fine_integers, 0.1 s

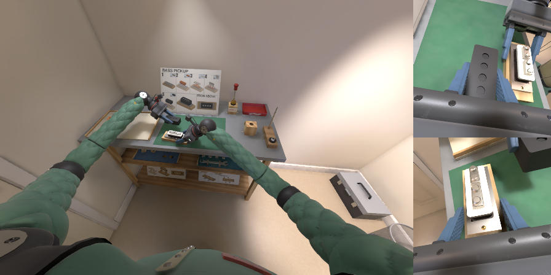R 696 231 20, 13 80 -58, 99 -16 0, 63. L 802 299 64, -13 -80 -59, -99 16 0, 42. Base. Camera 145 13 604, 70 8 -71, 11 -99 0
69605,23136,2017,-18004,-15389,-9228,6279,80220,29949,6425,14971,-17578,7616,4242,0,0,0

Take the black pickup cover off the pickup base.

69560,23207,2017,-18046,-15425,-9125,5290,80452,30118,2960,14963,-17634,7675,3259,3,1,0
